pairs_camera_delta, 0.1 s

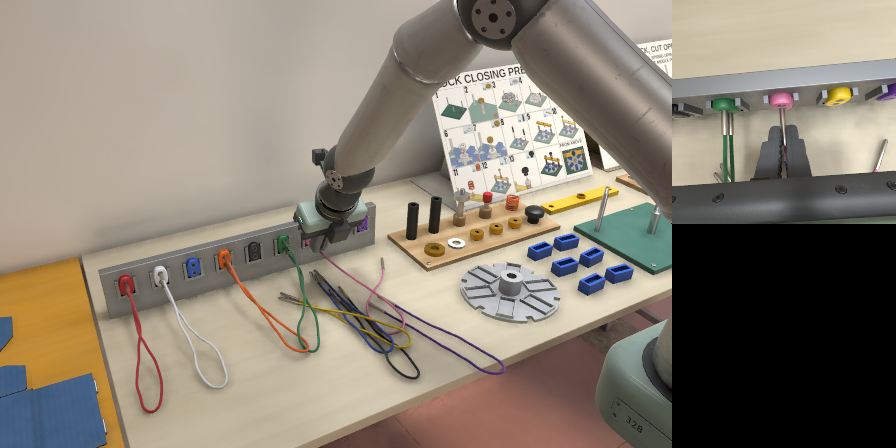R -31 36 1035, -23 54 81, 89 -23 40, 5. Camera 606, 0 -87 -49

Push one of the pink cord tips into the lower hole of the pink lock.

position x=-4 y=-4 z=+6 rotation rx=+0.1 ry=-0.2 rz=+0.1 grip=-4
